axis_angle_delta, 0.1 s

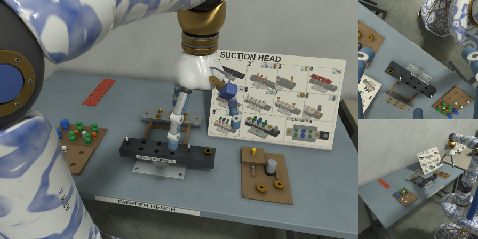R 303 -170 1163, 0 0 -100, 5 100 0, 141, tips 0 -79 147, 68 39 147, -68 39 147. Base. Camera -141 -131 1494, 81 -1 -59, -1 -100 1

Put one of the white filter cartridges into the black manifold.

position: 1.4 2.4 -0.9; rotation: 0.00 0.00 -1.00 6.0; gripper: 12.1; thumb: 0.0 1.1 0.0; index: -0.9 -0.5 0.0; middle: 0.9 -0.5 0.0
base: 0.0 0.0 0.0
